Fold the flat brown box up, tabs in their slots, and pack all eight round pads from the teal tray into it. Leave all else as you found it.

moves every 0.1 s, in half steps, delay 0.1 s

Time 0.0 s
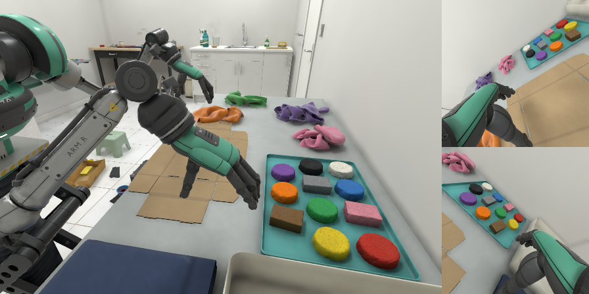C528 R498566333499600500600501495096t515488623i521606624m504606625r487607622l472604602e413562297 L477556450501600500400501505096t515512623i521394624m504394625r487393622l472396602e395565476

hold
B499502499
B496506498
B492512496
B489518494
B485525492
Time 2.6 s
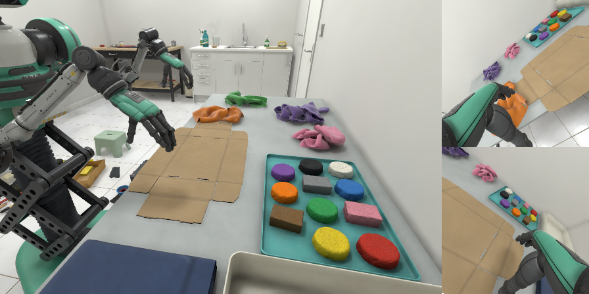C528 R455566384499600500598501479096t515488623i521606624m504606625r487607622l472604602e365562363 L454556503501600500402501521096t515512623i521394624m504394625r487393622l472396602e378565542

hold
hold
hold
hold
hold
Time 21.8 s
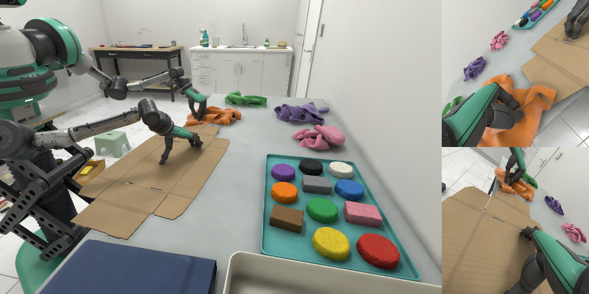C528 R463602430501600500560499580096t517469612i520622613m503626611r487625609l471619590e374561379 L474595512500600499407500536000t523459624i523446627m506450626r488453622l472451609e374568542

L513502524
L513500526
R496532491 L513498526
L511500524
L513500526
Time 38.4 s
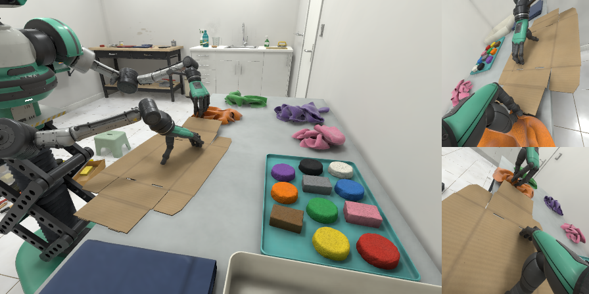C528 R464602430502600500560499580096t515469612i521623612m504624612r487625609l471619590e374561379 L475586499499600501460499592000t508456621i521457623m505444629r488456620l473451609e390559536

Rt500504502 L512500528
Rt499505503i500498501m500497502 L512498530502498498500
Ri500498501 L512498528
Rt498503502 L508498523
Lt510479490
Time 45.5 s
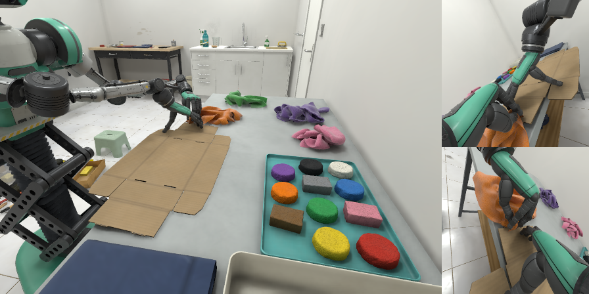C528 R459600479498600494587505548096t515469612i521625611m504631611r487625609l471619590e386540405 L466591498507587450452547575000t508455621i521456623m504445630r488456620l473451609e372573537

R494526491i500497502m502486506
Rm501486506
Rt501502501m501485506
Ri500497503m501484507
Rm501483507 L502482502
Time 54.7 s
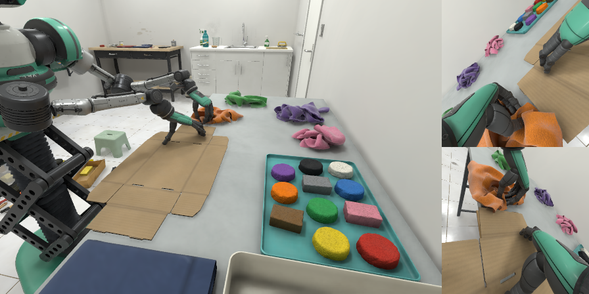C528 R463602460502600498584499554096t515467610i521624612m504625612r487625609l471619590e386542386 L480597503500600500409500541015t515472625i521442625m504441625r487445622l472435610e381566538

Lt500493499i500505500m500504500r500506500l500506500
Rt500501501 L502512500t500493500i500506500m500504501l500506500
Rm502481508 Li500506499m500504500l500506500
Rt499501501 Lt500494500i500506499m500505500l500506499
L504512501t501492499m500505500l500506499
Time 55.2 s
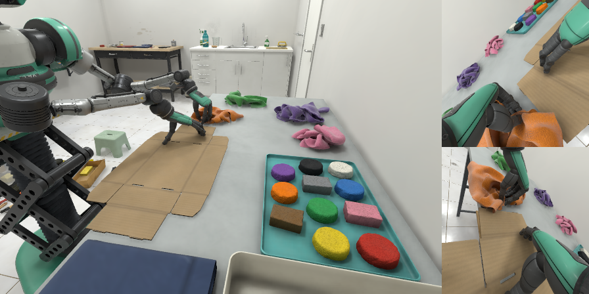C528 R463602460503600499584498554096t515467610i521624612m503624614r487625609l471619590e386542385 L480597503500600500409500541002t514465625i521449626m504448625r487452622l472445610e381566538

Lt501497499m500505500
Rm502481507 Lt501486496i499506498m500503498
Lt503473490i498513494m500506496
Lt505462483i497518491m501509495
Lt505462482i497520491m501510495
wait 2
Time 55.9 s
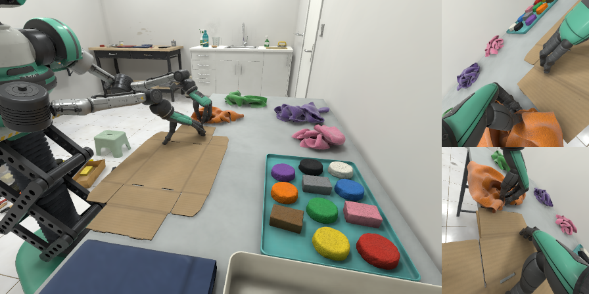C528 R463602460503600499584498554096t514468611i521624612m504624614r487625609l471619590e386542385 L480597503500600500409500541000t515463625i522450626m504449626r487452622l472451609e381566538

hold
Rt500501501
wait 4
Rm502481506
hold
hold
Rt500501500
L502512502
hold
Rt500501501m502482507
hold
hold
hold
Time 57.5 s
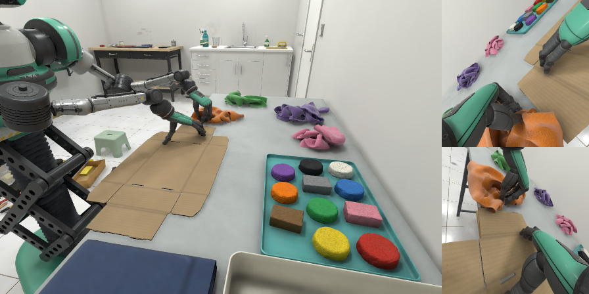C528 R463602460503600499584499554096t515467610i521624612m504624613r487625609l471619590e386542386 L480597503500600500409500541000t514463625i522450625m504449626r487452622l472451609e381566538

R495536495 L508504500
R495540495m502482508 L516496499
L524496499
R495540493 L530498498
L533502500
Rm502483508 L535502499
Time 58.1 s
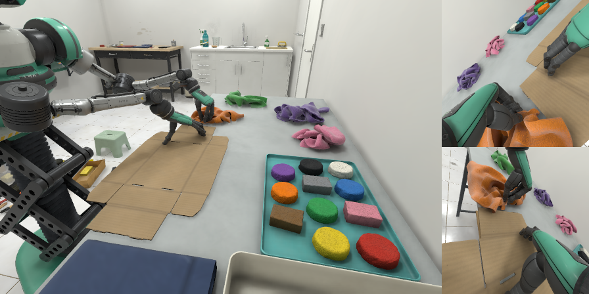C528 R463602460503600499584498554096t515468611i521624612m504624613r487625609l471619590e386542386 L483596503500600500409500541000t514463625i522451625m504448626r487452622l472451609e384565536

L535504499
L533506500
hold
L511504502
hold
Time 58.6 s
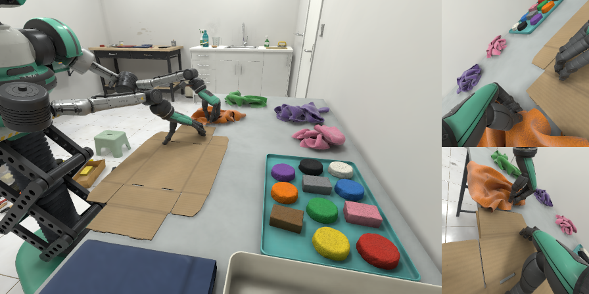C528 R463602460503600499584498554096t515468611i521624612m504624613r487625609l471619590e386542386 L490595502500600500409500541000t514463625i522451625m504448626r487453622l472451609e389562532

hold
L516504501
Rm501483508 L529506501
L535506499
L533508500
Rm502484508 L533508502
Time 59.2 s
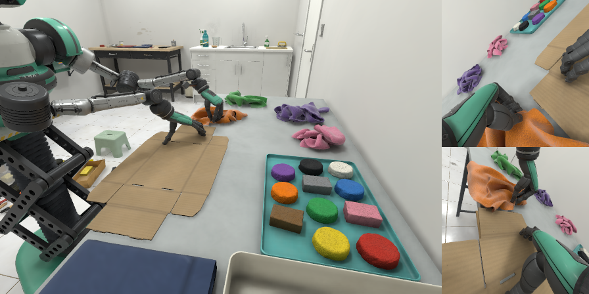C528 R463602460503600499584498554096t515468611i521624612m504624613r487625609l471619590e386542386 L494595502500600500409500541000t514463625i522451625m504448626r487453622l472451609e392560530

L531506500
L522506500
hold
hold
hold
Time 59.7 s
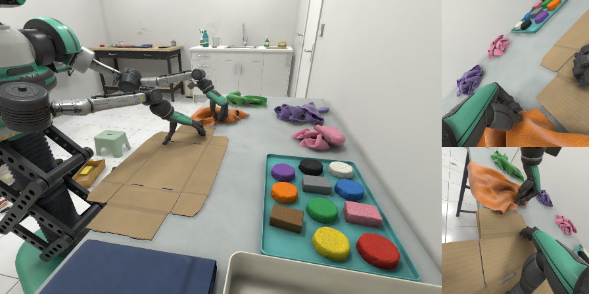C528 R463602460503600499584498554096t515468611i521624612m504624614r487625609l471619590e386542385 L499596502500600500409500541000t514463625i522451625m504448626r487453622l472451609e397557526

hold
hold
L504508501
Rm501485507
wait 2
L510502510
L512498520
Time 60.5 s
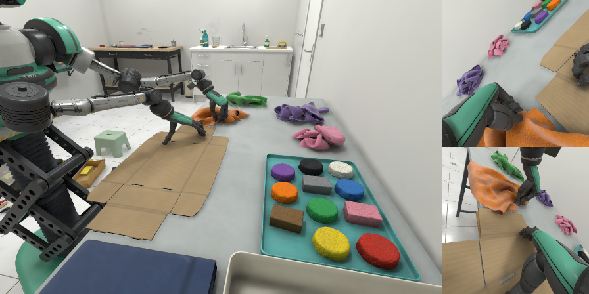C528 R463602460503600499584498554096t515468611i521624612m504624613r487625609l471619590e386542385 L499596502500600500409500541000t514463625i522451625m504448626r487453622l472451609e396558526

L515496526
Rt500502501 L516496528
L519498525
Rt500502501 L521502522
Rm502486507 L523504522
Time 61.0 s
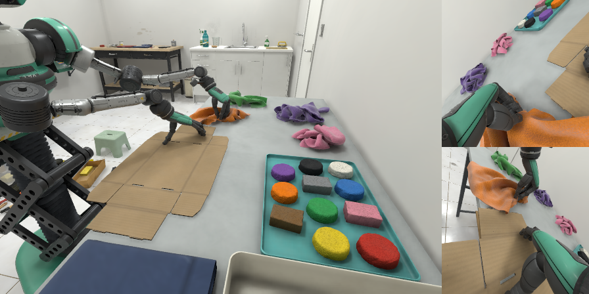C528 R463602460503600499584498554096t514467610i521624612m504624613r487625609l471619590e386542385 L502594509500600500409500541000t514463625i522451625m504448626r487453622l472451609e398555527

Rt500502501 L525506522
Rt500501501 L527506521
L526508517
Rm502487507 L518508511
hold
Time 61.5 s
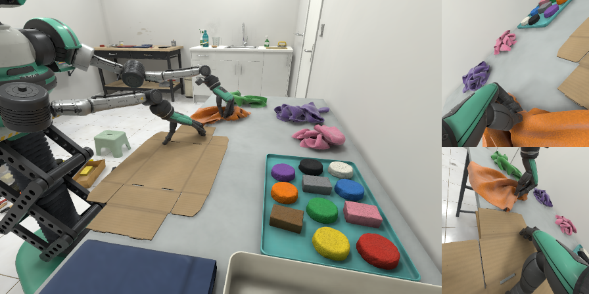C528 R463602460503600499584498554096t514467610i521624612m504624613r487625609l471619590e385542385 L506594513500600500409500541000t514463625i522451625m504448626r487453622l472451609e403549524

hold
hold
hold
hold
hold
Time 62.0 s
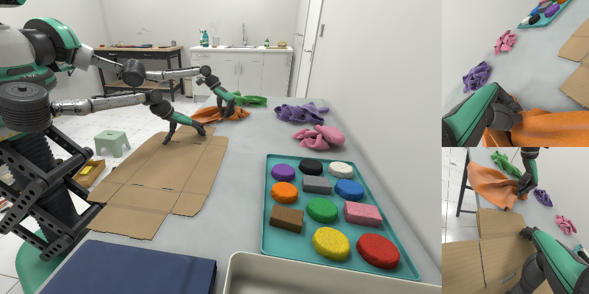C528 R463602460503600499584498554096t514467610i521624612m504624613r487625609l471619590e386542385 L507595514500600500409500541000t514463625i522451625m504448626r487453622l472451609e404548523

Rm502487506 L508494509
Rt501501501 L509484515
L509476517
L509476515
L511476516
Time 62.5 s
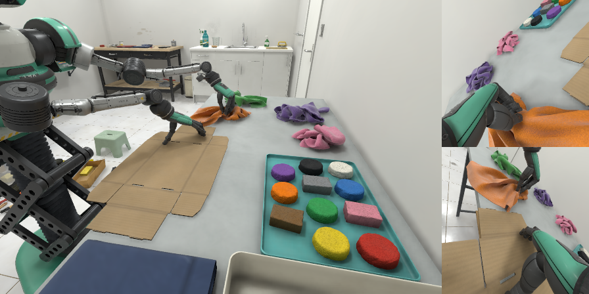C528 R463602460503600499584498554096t515468611i521624612m504624613r487625609l471619590e386542386 L508590516500600500409500541000t514463625i522451625m504448626r487453622l472451609e404546524

Rm502487507 L511476516
L512476518
L509480517
Rt500501501 L508488511
hold
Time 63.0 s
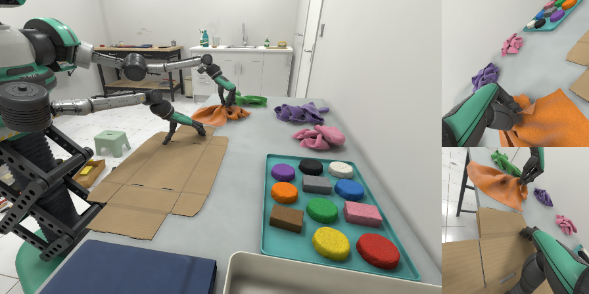C528 R463602460503600499584498554096t515468611i521624612m504624613r487625609l471619590e386542386 L509583520500600500409500541000t514463625i522451625m504448626r487453622l472451609e406542525

Rm501487507
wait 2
R495514495 L506508487500510500500
R496490489e508480500 L507508474500522500500
R494474471494506511500t500501500 L508508468500526500500
R492466447496512509500 L504504469500526500500
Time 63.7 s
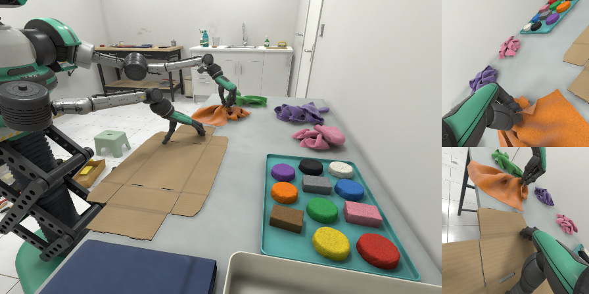C528 R463601459501600497584501554096t515469612i521624612m505623616r487625609l471619590e386541385 L510584518500600500412500548000t514463625i522451625m504448626r487453622l472451609e407540524

R489470421497518507500m500499500 L498504470500524500500
R487480401499522504500m499509496 L497506476500522500500
R487490389499524504500t500500501m499511495 L497510486500514500500
R489494392499522504500m499509495e473492424 L498506492
R493498432500514502500 Le503496495
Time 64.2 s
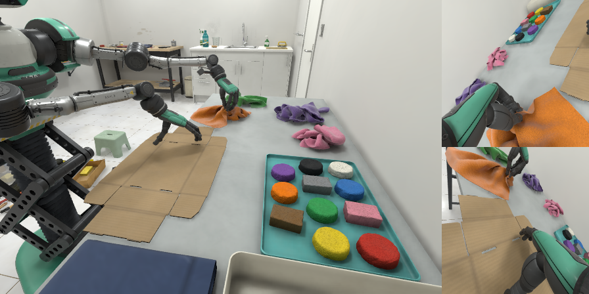C528 R460594438496600496592506539096t515469612i521624612m505620616r487625609l471619590e383538368 L510585511500600500423500564000t514463625i522451625m504448626r487453622l472451609e412528516

R495498476500506502500 L500502502500500500500
L500500498
hold
hold
hold
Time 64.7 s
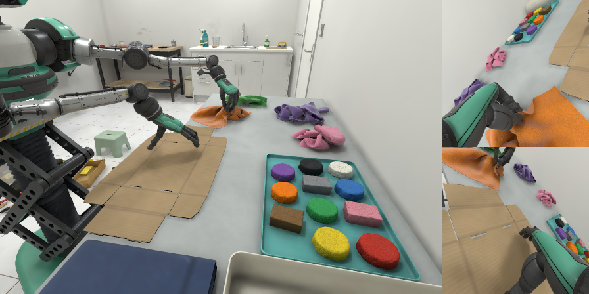C528 R459594429494600496594507533096t515469612i521624612m504624613r487625609l471619590e380537361 L510586511500600500423500564000t514463625i522451625m504448626r487453622l472451609e412527515

hold
R495498454500510500500 L495506497500504500500
R492494416500520500500 L495508497
R494496428500516500500
R497500472
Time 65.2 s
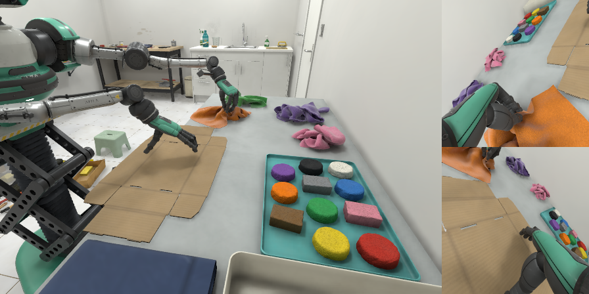C528 R458593419494600497597507525096t515469612i521624612m504624613r487625609l471619590e377537356 L510587511500600500425500566000t514463625i522451625m504448626r487453622l472451609e412528515

hold
R500500502
hold
hold
hold
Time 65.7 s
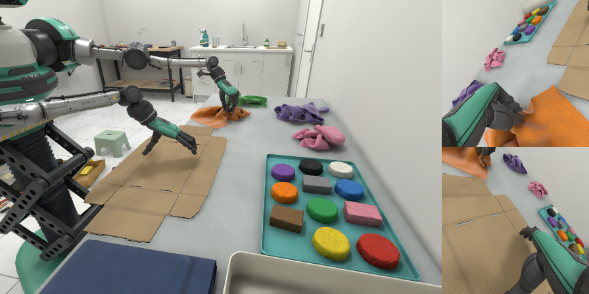C528 R458593418494600496597507524096t515469612i521624612m504624613r487625609l471619590e376537354 L510587511500600500425500566000t514463625i522451625m504448626r487453622l472451609e412528515

hold
hold
R500500498
hold
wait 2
R502492481 L503502507495494495500
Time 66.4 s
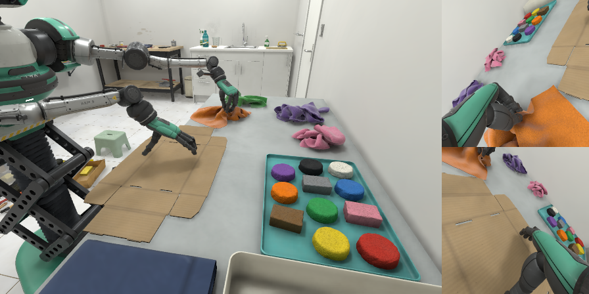C528 R458593417494600496597507524096t515469612i521624612m504624613r487625609l471619590e376537354 L510587511500600500425500566000t514463625i522451625m504448626r487453622l472451609e412528515

R507484460 L501504514491490487500
R508480447 L496506519489488484500
R506480436500504500500e482484469 L494506520486486482500
R505480422500508500500e477482464 L500506522484484479500
R497486409500514500500e470486459 L500516518488488482500
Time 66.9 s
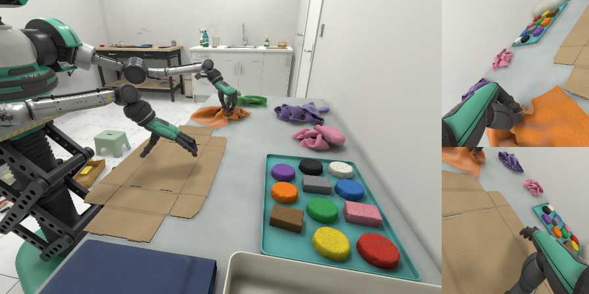C528 R459590409494600496597507524096t515469612i521624612m504624613r487625609l471619590e373535349 L510588513509599494421510560000t514463625i522451625m504448626r487453622l472451609e405546522

R487492403500520502500 L499522515492492489500
R481498400498526502500 L500524508495496495500t504471487i498512494m501505496r500495500l499496501
R478502398499530504500 L501524504t502494496i499493500m500490499r500488501l498485502
R476502397498530502500 L500518502t500515500i500479501m500482500r499478501l499477501
R476500397500530502500e456488464 Lt500522500i500476500m500478500r500478500l501478499
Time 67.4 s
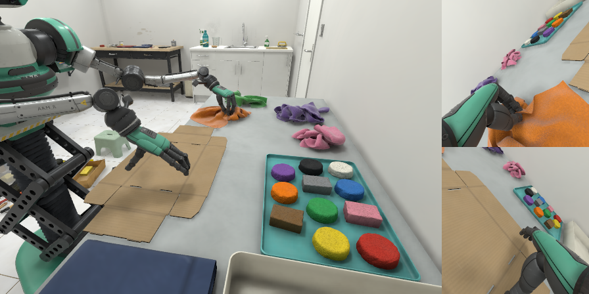C528 R456588382492600497600508504096t515469612i521624612m504624613r487625609l471619590e363533338 L510593517520597487418524552000t515462625i522449626m504445626r487448622l471445610e400553524

R476502397500530502500 Lt500522501i499481500r501485499l502486499
R477500401498530502500 L498500500t500510499i499491499m500493499r501492499l502493499
R483500432498520502500 Lt500502500
R492500471
L500498500
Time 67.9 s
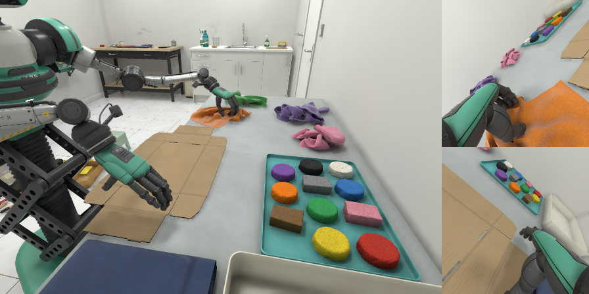C528 R450588357490599499597510480096t515469612i521624612m504624613r487625609l471619590e352531330 L510594517520597487418524552043t515482624i521425625m504424625r488425622l472423609e400553524

L500496500t500501500i500499500m500499500r500498500l500498500
L500484500t500507500i500493500m500493500r500493500l500495500
R500500500500502500500 L500468500t500512500i500488500m500488500r500487500l500488500
L500452498t500516500i500484500m500484500r500485500l500487499
R498500500500500500500 L497444494500498502500t500518500i500484500m500483500r500483500l500487497
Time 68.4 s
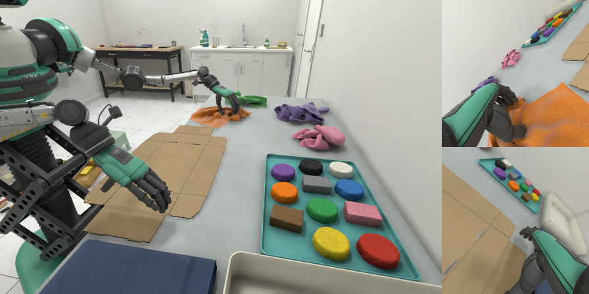C528 R450589357489599499597510479096t515469612i521624612m504624613r487625609l471619590e352531330 L511591517520597487418524552055t515488625i521418625m504418625r488418622l472416610e400553525

L488448482503496504500t500517499i500486500m500483500r500486500l500490496
R500498500 L477458466503492507500t500513498i500490500m500487500r500487499l500491496
L463474444507488513500m500492500l500492496
L453486426507484515500i500496499r500495500
L446498413509480517500r500498500
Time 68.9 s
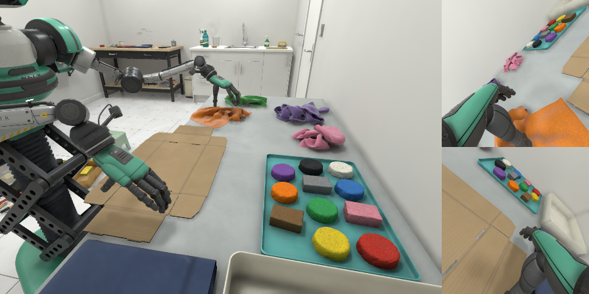C528 R450588357489599499597510479096t515469612i521624612m504624613r487625609l471619590e352531330 L506579511516598491414518547096t515511623i521397625m504395625r487395621l472398604e398556526

L441502407510478520500
L441502406510478520500
L441502406508478521500
L441504407508480521500
L442502409510480520500
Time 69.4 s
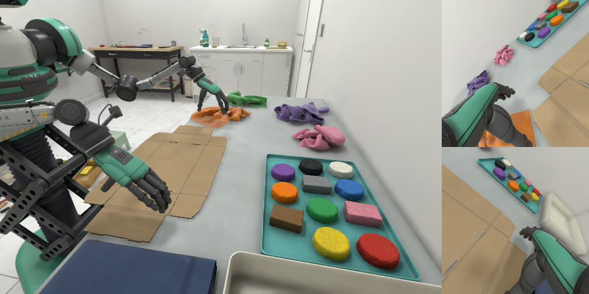C528 R450588357489599499597510479096t515469612i521624612m504624613r487625609l471619590e352531330 L490580487500600501405500531096t515512623i521394624m504394625r487393621l472396602e394564520

L459500437507486513500
L483500473503494506500
hold
hold
hold
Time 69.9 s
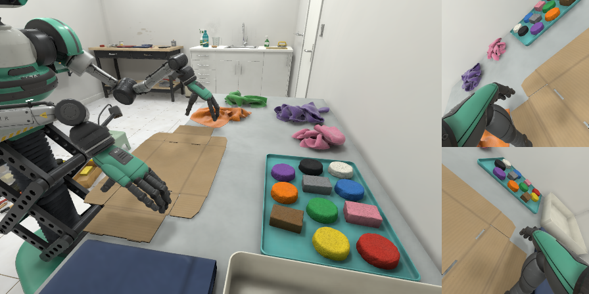C528 R450588357489599499597510479096t515469612i521624612m504624613r487625609l471619590e352531330 L481580474490599505403490520096t515512623i521394624m504394625r487393621l472396602e395565513

hold
L498498500
L496496499
L496494499
hold
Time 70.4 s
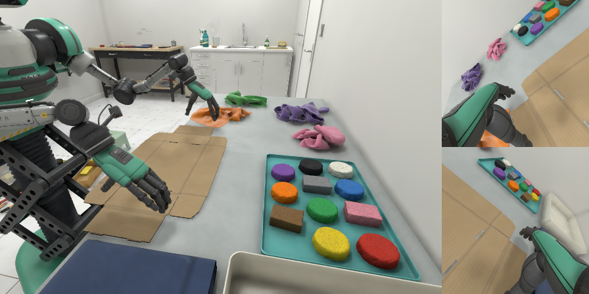C528 R450588357489599499597510479096t515469612i521624612m504624613r487625609l471619590e352531330 L481580474490599505403489521096t515512623i521394624m504394625r487393621l472396602e395565513

hold
hold
R500526498 L502532500
R498550498 L502562500498500500500
R498556498 L502574500
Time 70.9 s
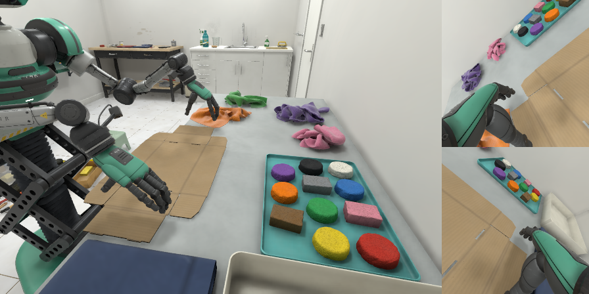C528 R450590357490599499597510479096t515469612i521624612m504624613r487625609l471619590e352531331 L481581474491599505403490521096t515512623i521394624m504394625r487393621l472396602e394566513

R500542498 L502560500
R500532498 L500548500
R498526500 L498536500
R498514502 L500518500
hold
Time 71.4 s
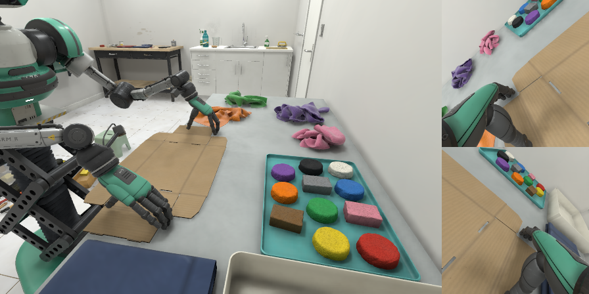C528 R450600356490600499597510479096t515469612i521624612m504624613r487625609l471619590e352535332 L482596474491599504403490521096t515512623i521394624m504394625r487393621l472396602e390570513

hold
R502508500
R498508500m500499502 L498510500
R489508504 L486508501
R477506508501502506500e491492494 L475506499501502504500m501499501
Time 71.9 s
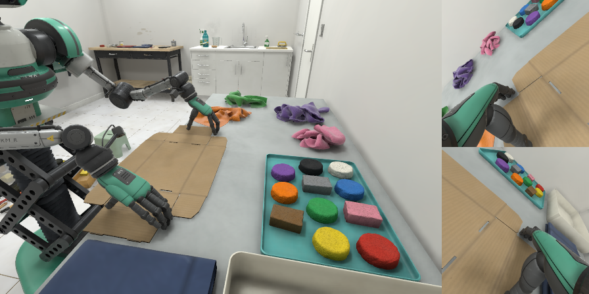C528 R450601356491600499597508479096t515469612i521624612m504625612r487625609l471619590e352535332 L482596474492600504403491521096t515512623i521394624m504394625r487393621l472396602e389570513

R465506511501506506500m501497503 L481506496501506506500
R459504510501508504500m501494504 L491506494501510506500m501505502
R471506506501506504500i500499500m501493504 Lm502506502
Rm501492503 Lm502507502
Rm500492503
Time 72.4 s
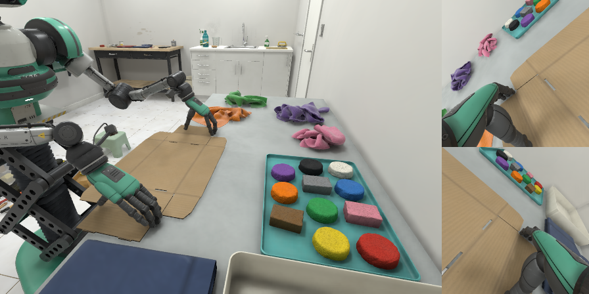C528 R443601358491600499596508475096t515469612i521624612m504628613r487625609l471619590e348534329 L479596473492600505404491525096t515512623i521394624m503390625r487393621l472396602e388571515

Rm500492503 Lm502507501
R496502501m500492503 L498502498m502507501
R495478505m500492503 L499476494499502504500m502507501
R496454511502500502500 L503448483496502503500
R497450535504498497500m499499500 L516442458492504502500m500499500
